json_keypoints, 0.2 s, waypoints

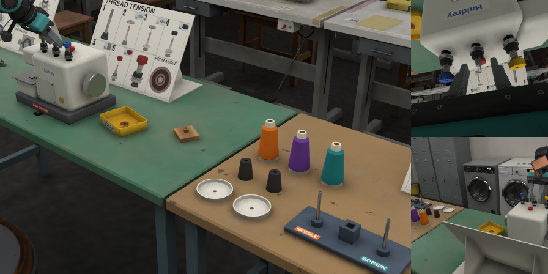R 454 -208 237, 61 -19 -77, 29 96 0, 40. Camera -930 -1293 819, 81 34 -47, 39 -92 0
{"arm": {"points": [380.4, -185.8, 329.9, 444.9, -236.7, 237.4, 462.3, -179.5, 237.4]}}

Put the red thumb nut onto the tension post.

{"arm": {"points": [382.8, -186.6, 335.4, 445.3, -236.7, 241.2, 462.7, -179.5, 241.3]}}
